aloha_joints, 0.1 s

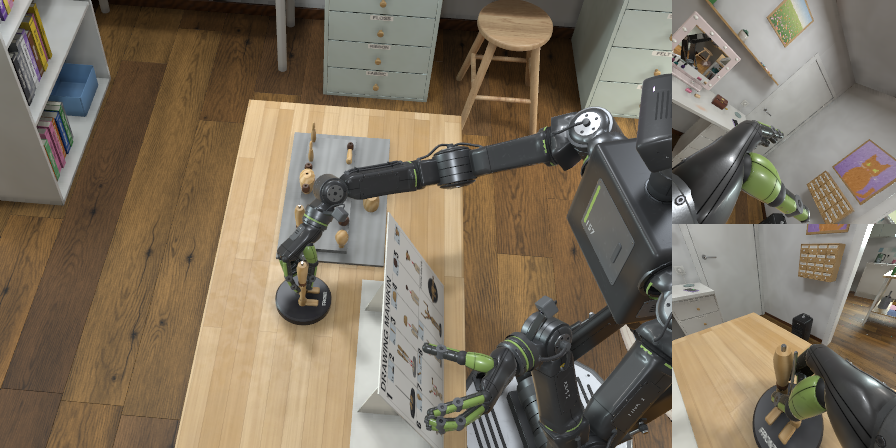R joints 54 21 -30 49 72 -57 -2, 677 -157 89, -6 57 -82, 98 18 5, 3, tips 17 34 124, 16 60 125, 7 45 63, -10 43 56, -22 41 51. L joints 44 26 -9 127 -14 -83 113, 556 305 485, 98 -22 2, -22 -97 -9, 96, tips 15 12 123, 21 -106 124, 4 -106 125, -13 -107 122, -28 -104 102. Torso joints 474. Base. Camera 839 823 1599, -14 -60 -79, -98 20 3
[0.766, 0.448, -0.165, 2.223, -0.237, -1.453, 1.969, 1.00, 0.015, 0.012, 0.123, 0.021, -0.106, 0.124, 0.004, -0.106, 0.125, -0.013, -0.107, 0.122, -0.028, -0.104, 0.102, 0.938, 0.362, -0.520, 0.853, 1.263, -0.987, -0.042, 0.03, 0.017, 0.034, 0.124, 0.016, 0.060, 0.125, 0.007, 0.045, 0.063, -0.010, 0.043, 0.056, -0.022, 0.041, 0.051, 0.474, 0.000, 0.000, 0.000]

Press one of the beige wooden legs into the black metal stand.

[0.765, 0.448, -0.165, 2.223, -0.238, -1.452, 1.970, 1.00, 0.015, 0.012, 0.123, 0.021, -0.106, 0.124, 0.004, -0.106, 0.125, -0.013, -0.107, 0.122, -0.028, -0.104, 0.102, 0.945, 0.361, -0.518, 0.844, 1.267, -0.989, -0.048, 0.00, 0.017, 0.033, 0.124, 0.016, 0.061, 0.125, 0.007, 0.045, 0.063, -0.010, 0.043, 0.056, -0.022, 0.041, 0.051, 0.475, 0.000, 0.000, 0.000]
